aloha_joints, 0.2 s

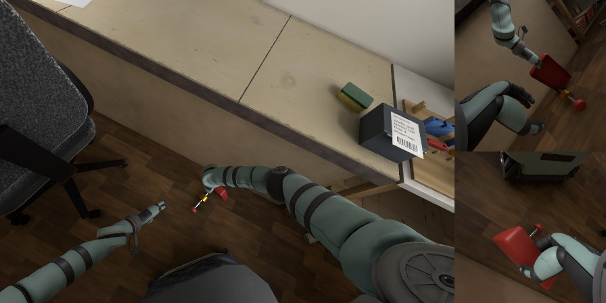R joints 65 25 -84 47 67 -51 -53, 516 -201 240, 36 -56 -75, -37 65 -66, 3, tips 13 28 103, 18 44 104, 3 43 102. L joints 47 32 -69 64 10 7 21, 461 68 269, 13 -23 -97, -49 83 -26, 35, tips 12 -15 104, 18 -63 105, 4 -63 105. Torso joints 23. Base. Head -22 36. Camera 317 -33 1057, 38 -30 -88, -33 -93 18
[0.812, 0.563, -1.211, 1.124, 0.167, 0.116, 0.371, 0.44, 0.012, -0.015, 0.104, 0.018, -0.063, 0.105, 0.004, -0.063, 0.105, 1.141, 0.432, -1.469, 0.813, 1.168, -0.882, -0.920, 0.03, 0.013, 0.028, 0.103, 0.018, 0.044, 0.104, 0.003, 0.043, 0.102, 0.023, 0.000, 0.000, 0.000, -0.383, 0.627]

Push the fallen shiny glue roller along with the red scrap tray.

[0.812, 0.563, -1.211, 1.124, 0.166, 0.117, 0.371, 0.44, 0.013, -0.016, 0.104, 0.018, -0.063, 0.105, 0.004, -0.063, 0.105, 1.140, 0.435, -1.472, 0.831, 1.156, -0.890, -0.897, 0.00, 0.016, 0.057, 0.090, 0.017, 0.035, 0.101, 0.004, 0.036, 0.099, 0.023, 0.000, 0.000, 0.000, -0.381, 0.628]
